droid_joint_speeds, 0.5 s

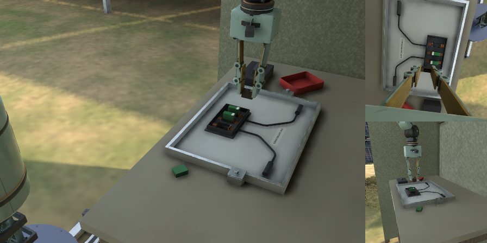R joints 53 44 91 0 46 -52, 538 -679 107, -1 0 -100, 1 100 0, 35. Torso joints 166. Base. Camera -409 -972 635, 73 40 -56, 48 -88 -1

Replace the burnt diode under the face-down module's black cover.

[-0.16, 0.32, -0.74, 0.01, 0.37, 0.15, 1.00, 0.000, 0.000, 0.000, 0.000]
